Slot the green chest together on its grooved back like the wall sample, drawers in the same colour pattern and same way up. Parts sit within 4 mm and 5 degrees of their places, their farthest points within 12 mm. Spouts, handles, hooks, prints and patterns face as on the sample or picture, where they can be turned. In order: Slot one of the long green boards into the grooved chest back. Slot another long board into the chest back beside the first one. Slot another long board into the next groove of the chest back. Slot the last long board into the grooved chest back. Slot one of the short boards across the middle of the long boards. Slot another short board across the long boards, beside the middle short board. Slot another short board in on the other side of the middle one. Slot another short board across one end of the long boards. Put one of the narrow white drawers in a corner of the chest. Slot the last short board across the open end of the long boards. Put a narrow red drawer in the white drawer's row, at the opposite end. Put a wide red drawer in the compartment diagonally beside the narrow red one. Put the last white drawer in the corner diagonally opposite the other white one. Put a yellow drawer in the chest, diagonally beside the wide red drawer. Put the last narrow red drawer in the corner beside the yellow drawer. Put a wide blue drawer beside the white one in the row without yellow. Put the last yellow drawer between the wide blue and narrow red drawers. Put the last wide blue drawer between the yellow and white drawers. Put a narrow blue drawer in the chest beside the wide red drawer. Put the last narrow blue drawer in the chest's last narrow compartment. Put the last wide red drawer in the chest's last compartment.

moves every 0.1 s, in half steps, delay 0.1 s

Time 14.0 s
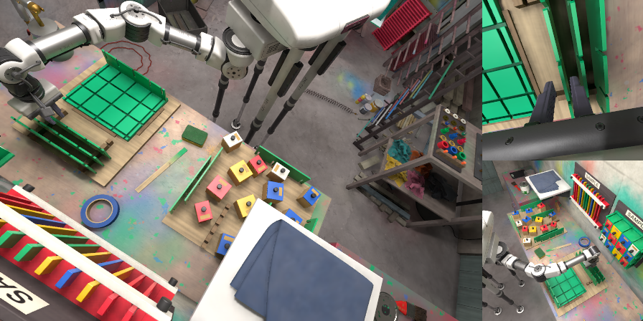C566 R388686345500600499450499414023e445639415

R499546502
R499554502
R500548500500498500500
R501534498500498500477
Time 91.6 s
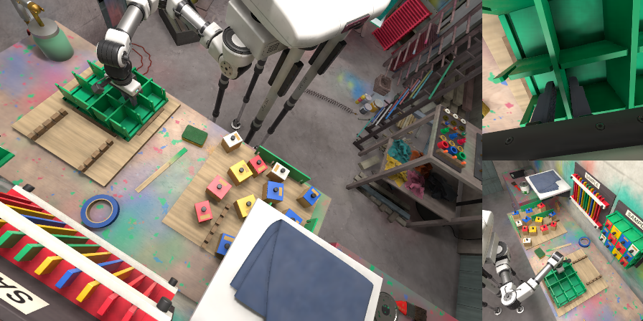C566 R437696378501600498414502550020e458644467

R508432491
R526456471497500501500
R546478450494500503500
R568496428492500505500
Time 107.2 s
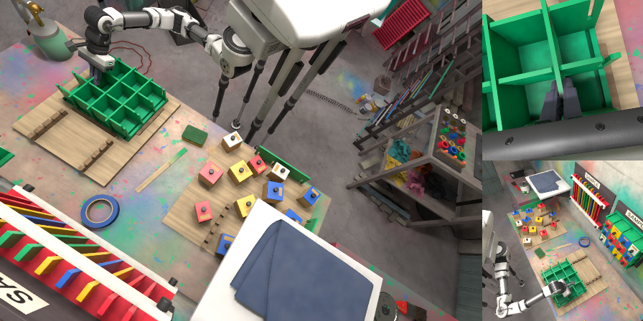C566 R401698394474586456414500550005e471683483

R501504498
hold
hold
hold
hold
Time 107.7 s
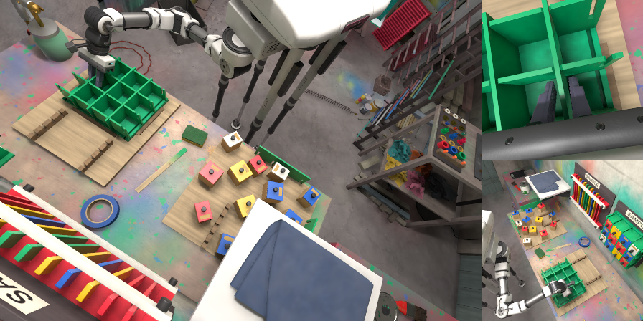C566 R401699393475586455413500550020e471683483

hold
R500488500
R500474500
R500450500
R502434497
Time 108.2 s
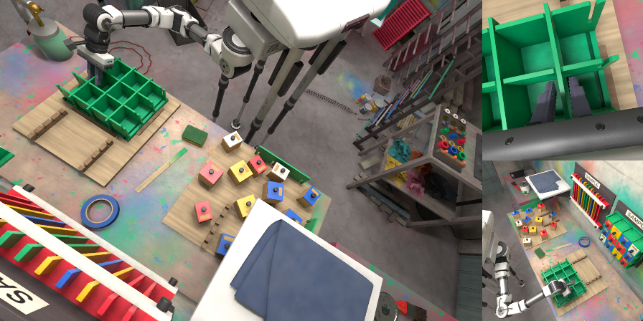C566 R401695393475586455413500550020e470682483

R512434491
R527448478
R551466460
R574480441498502499503
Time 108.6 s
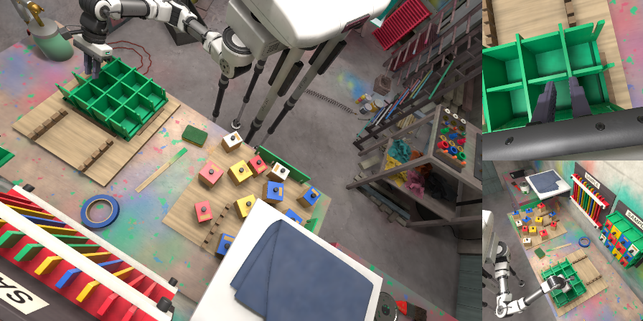C566 R405684391475586455413500550020e468675482

R589492432
R594500427500500500500
R595504428
R595504428
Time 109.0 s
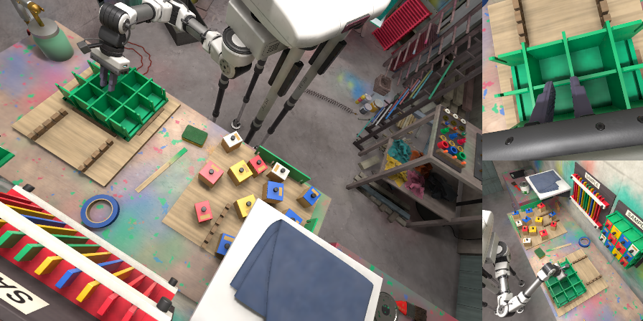C566 R422682378474586456414500550023e466672480

R594504427e469486466
R594504427e464480455
R594504427e460474449
R594502427e457466442
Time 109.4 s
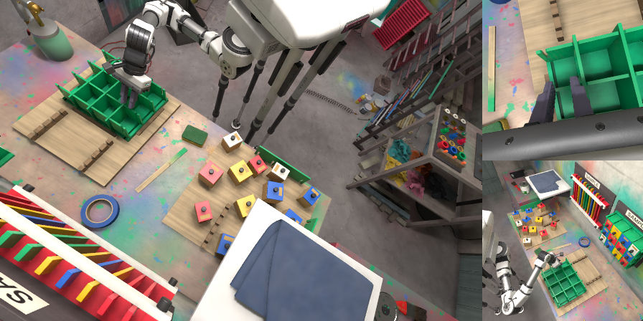C566 R441683363475586456414500550023e460668474

R594502427e455462430
R594504427e455458418
R595504428e456458405
R596504427
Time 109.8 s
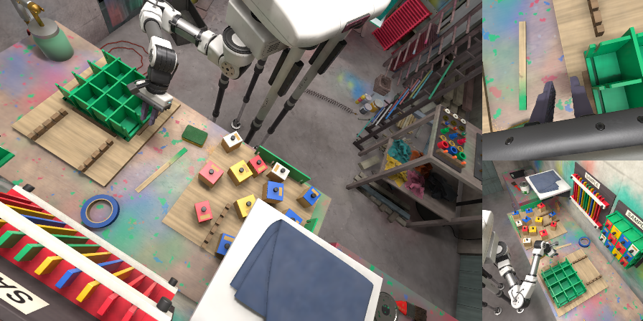C566 R460684349475586456413500550023e451660461

R595502426
R596504427
R595504428
R595502428
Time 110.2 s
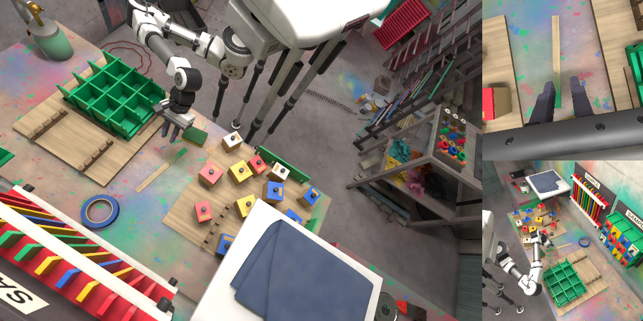C566 R480684335475586456413501550023e444651438

R594502427497502501500
R594504427
R595504428500500500500
R596502427
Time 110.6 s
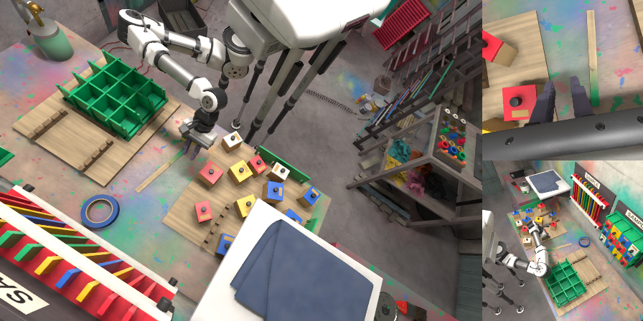C566 R498685321474586456414500551023e444641410

R596502427
R595502428e553484374
R594504430498500499500
R595504428
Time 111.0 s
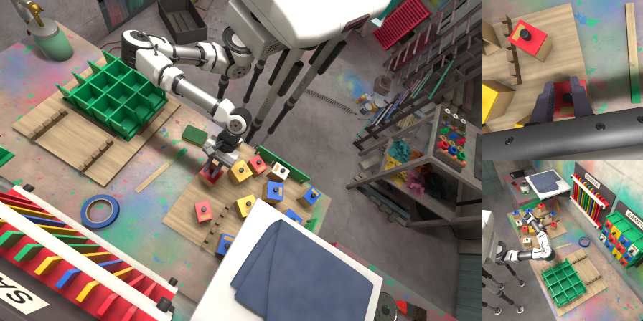C566 R518686307475587457414500551023e454635383

R595504428
R595502428
R593502429
R594502427
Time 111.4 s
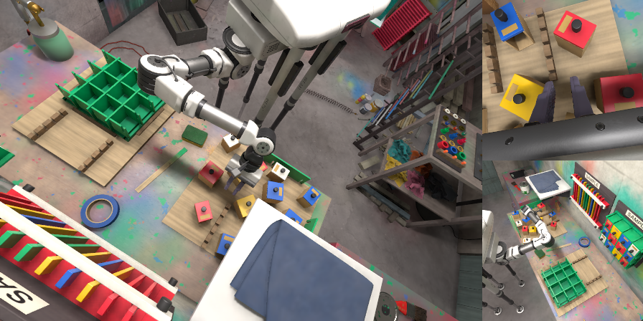C566 R537687293475587457414500551023e468633362

R595502428
R595502428
R594504430
R594504430
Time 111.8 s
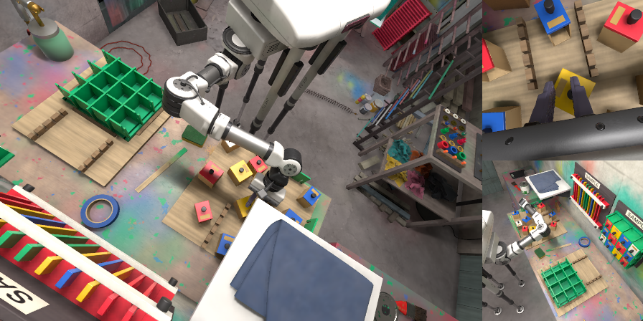C566 R556687279475587457414500551023e487634346

R593504429
R594502427
R594502427
R595504428
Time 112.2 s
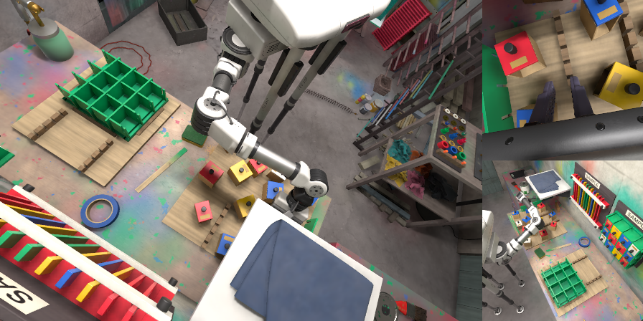C566 R575688265475587457414500551023e508637336

R594504427
R593504429498500499500
R585502434
R573502443
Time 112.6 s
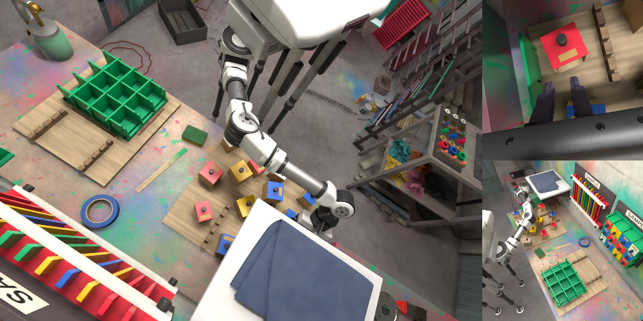C566 R594689251475587457414500551023e533641331

R553504457
R532504473
R513502487
hold
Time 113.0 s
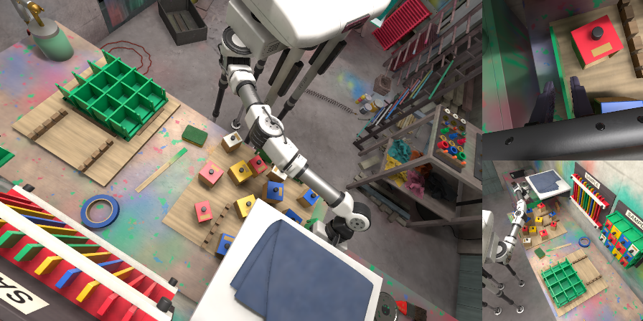C566 R604689244475587457414500551023e554646333

hold
hold
R502508501
R503518502501500498500
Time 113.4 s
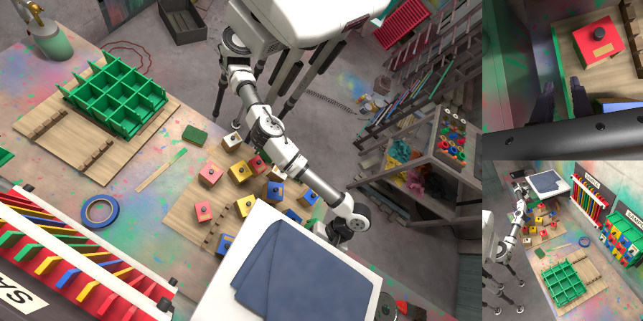C566 R604689243475586456414501551023e555646333

R503534502
R502544501
R500552500500498500500
R500550500
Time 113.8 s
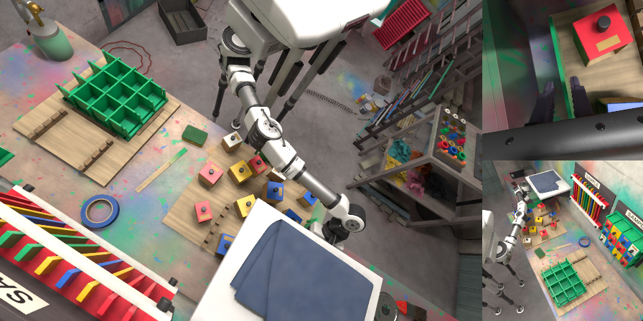C566 R605696244476587457414501551023e554649332

R498536499
R500524500500500500477
R500512500
R502508501
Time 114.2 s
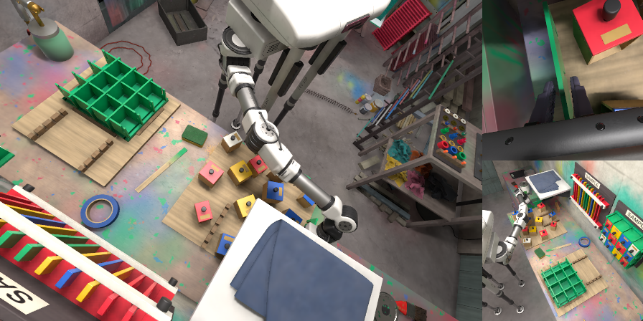C566 R604703244476587457414501550023e552652331

hold
hold
hold
R500488500
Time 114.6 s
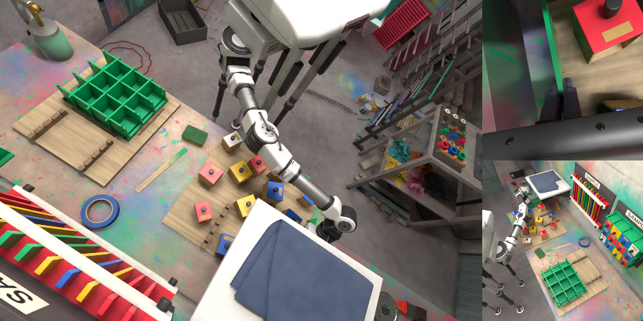C566 R605704244476587457414501550005e552653331

R499472502
R495444509
R491424520497496501500
R481412540494492499500
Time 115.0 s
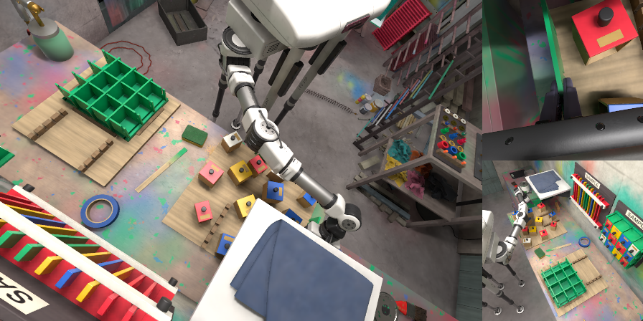C566 R604697245476587456414501550005e552650332

R470414559493490496500
R452428574493488496500
R438442577495488497500
R422460577498492499500
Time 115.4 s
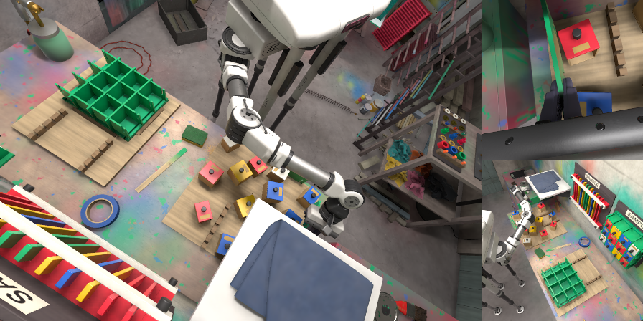C566 R597681257481584450410506543005e533638332

R411472573501494498500e377476528
R403484571
R400490567504496498500
R400496567503496499500
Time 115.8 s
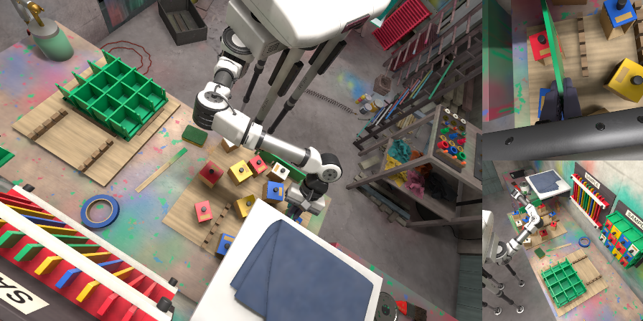C566 R579675271485584448408507539005e508632337

R399498566503496499500e389522544
R399500566503498499500e391534547
R397502565504498498500e395530557
R395502564e400514571
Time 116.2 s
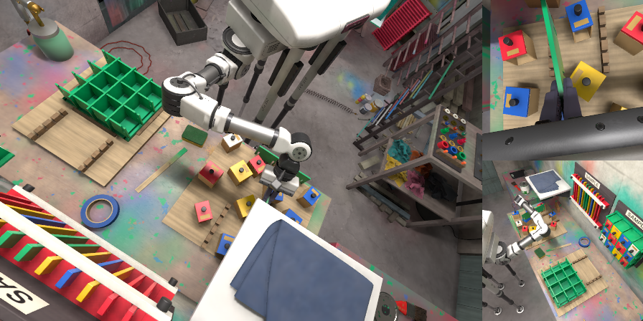C566 R559674284487585449407508537005e486634347

R397504565e402514579
R397504565e411516585
R397504565e415514594
R396502566504500500500e422508605
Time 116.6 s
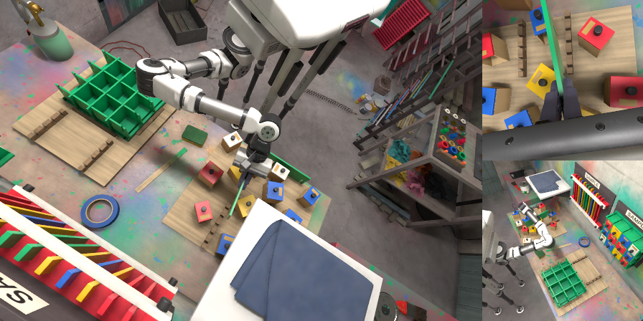C566 R539674297487585449407508536005e467637362

R398502567
R398502567503502502500
R398502567502504501500
R398502567502504501500
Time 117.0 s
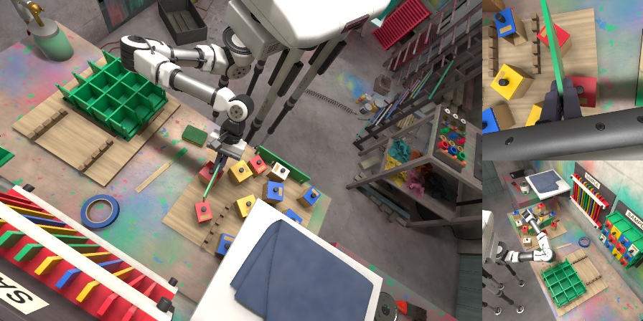C566 R519675310487586450407507537005e452640383

R399502569503504502500
R399502569503504502500
R398500570503504502500e479546622
R398500570502504501500e488554623
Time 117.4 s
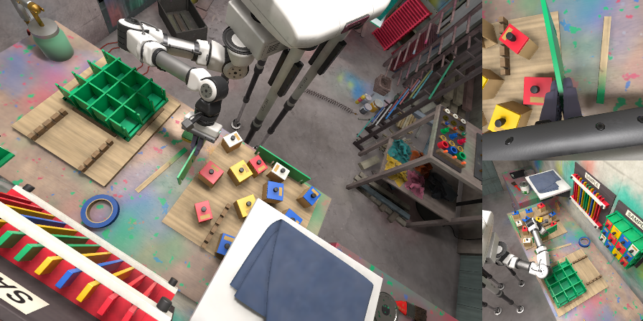C566 R498675324485586451408506539005e443647408

R398500570501504503500e499552620
R401500570501506503500e507548618
R401500570e518546612
R401500570503504502500e522546605
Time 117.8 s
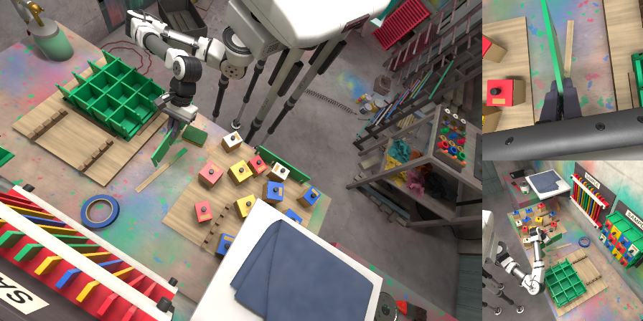C566 R478675337482586452409504542005e442657433

R398500570503504502500e527550597
R400498571502504501500
R401500570502504501500
R401500570502504501500
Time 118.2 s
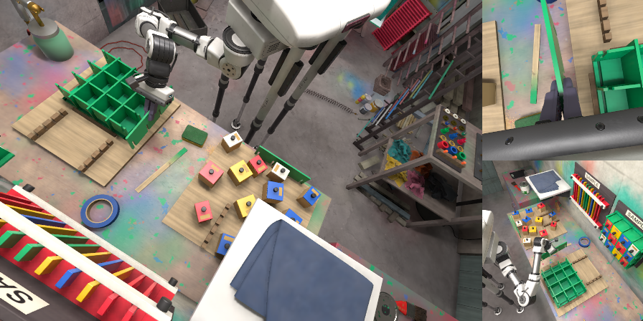C566 R458675351480586453410503544005e448667452

R401500570502504501500
R400500571501504503500
R402500572501504503500
R403498571
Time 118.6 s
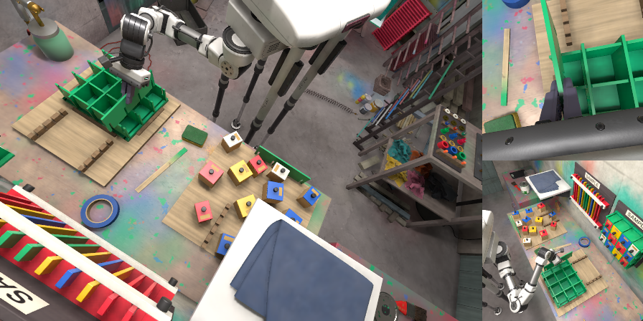C566 R438675365478586454411502546005e455674466

R403498571500504500500e522518527
R401498570
R403498571
R403496571502502501500
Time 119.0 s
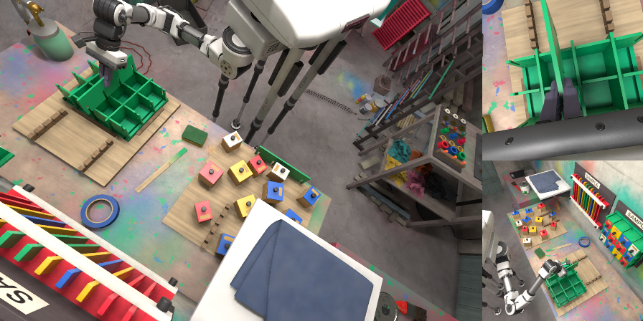C566 R418674379478586454412502548005e460677472

R405494572
R406494570
R409496567501502503500
R422500558
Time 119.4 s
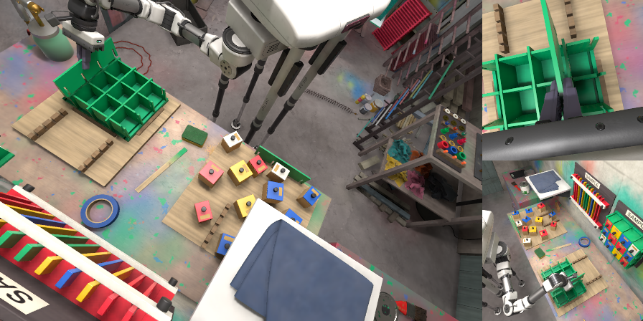C566 R399673392477586455412502548005e461676474

R440504543
R465512524500502500500
R486518508
R497514501
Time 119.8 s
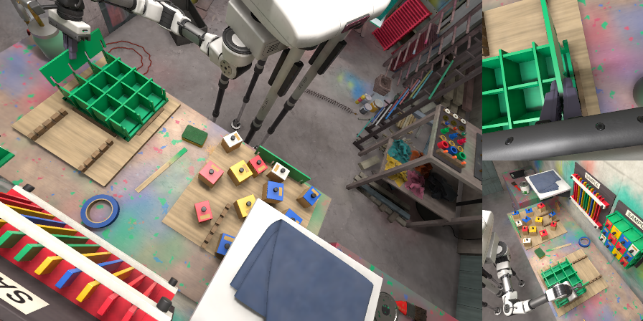C566 R389675400476586455413501549005e461674474

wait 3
R500500500
hold
hold
R499504502
R500510504
R500514504502502501500
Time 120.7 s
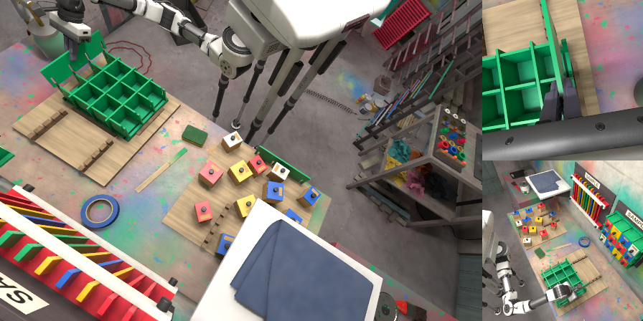C566 R388676400476586455413501549005e461675474

R500516504
R500524504e504522500
R499532502
R500540500
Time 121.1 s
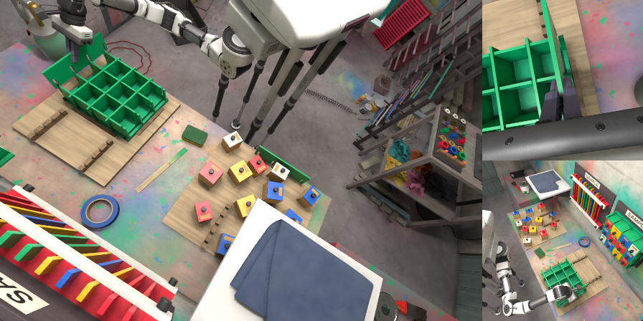C566 R388680401475586456414500550005e462678475

R501552498
R500554500
R499548497
R498548499
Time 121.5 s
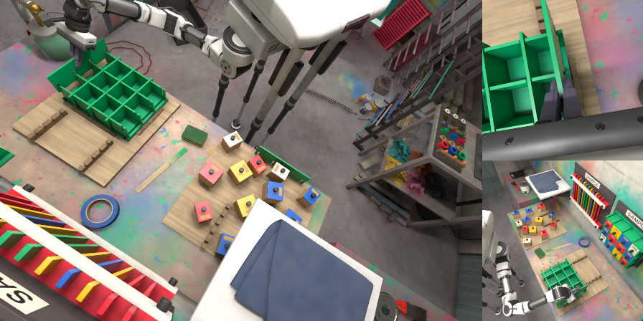C566 R389685401473586456414499550005e464682476

R498546499
R498540499
hold
hold
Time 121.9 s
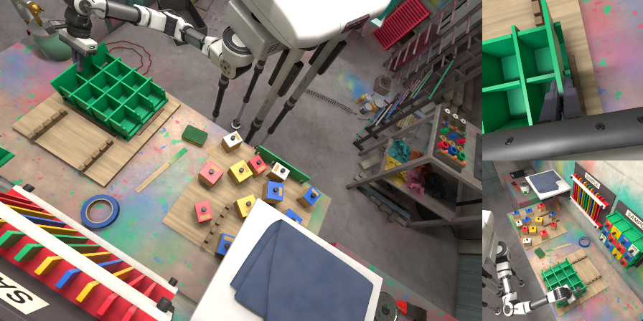C566 R388690401475587458414499550005e464684475

R502526501
R502532501
hold
hold
R502530504
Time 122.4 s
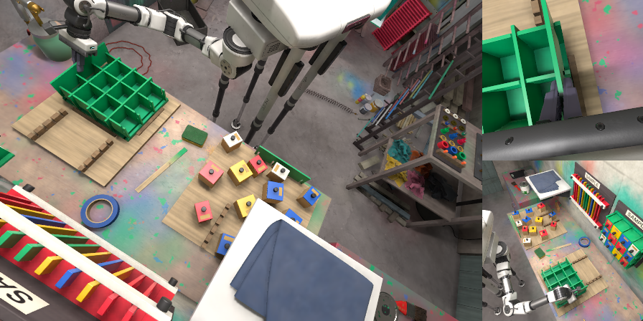C566 R388691401475587458414499550006e464684475

R502526504
hold
hold
R502530504
R502532504
R502534504
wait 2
R502524501
R500514500
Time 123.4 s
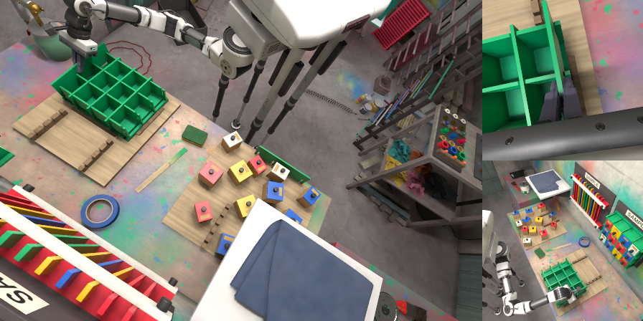C566 R388691400475587458414499550005e464685475

R500508500497500498500
R500504500
hold
R499506502496500502500
R501510503494500503500
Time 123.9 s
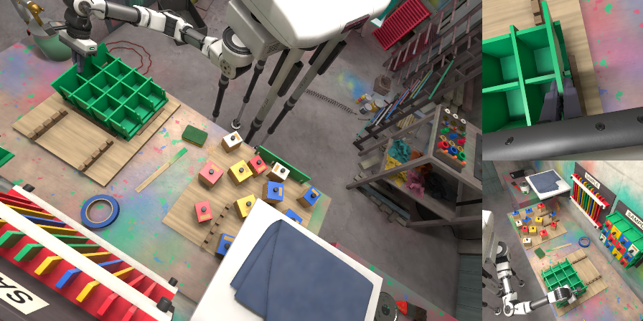C566 R388691400475587457414500550005e464684475

R501516503491500504500
R502522501490500506500
R502528501487500506500
R501528503487500506500
